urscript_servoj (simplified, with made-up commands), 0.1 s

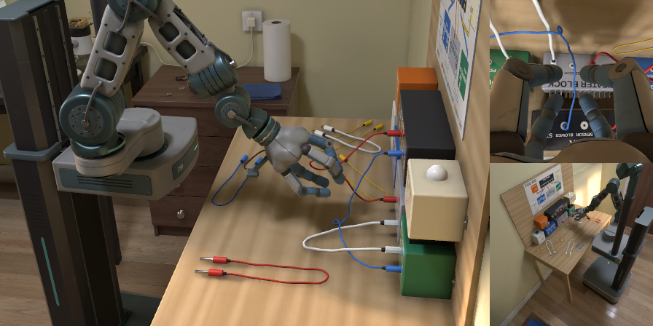R joints 90 -103 19 133 1 -21 -44, 531 -64 899, 74 15 -66, 31 79 53, 38, tips 0 -29 158, 28 0 157, 0 29 158, -29 0 158. Torso joints 560. Base. Camera 676 -1212 1551, -24 85 -47, 97 25 -5
servoj([1.5624, -1.7899, 0.3293, 2.3230, 0.0199, -0.3591, -0.7658])
rq_move(194)
set_thumb([0.000, -0.029, 0.158])
set_index([0.028, 0.000, 0.157])
set_middle([0.000, 0.029, 0.158])
set_ring([-0.029, 0.000, 0.158])
set_torso([0.560])
set_base([0.000, 0.000, 0.0000])

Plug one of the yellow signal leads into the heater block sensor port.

servoj([1.6067, -1.7287, 0.1950, 2.4056, -0.2365, -0.2570, -1.0580])
set_index([0.029, 0.000, 0.158])
set_middle([0.000, 0.028, 0.158])
set_base([0.000, 0.000, 0.0004])
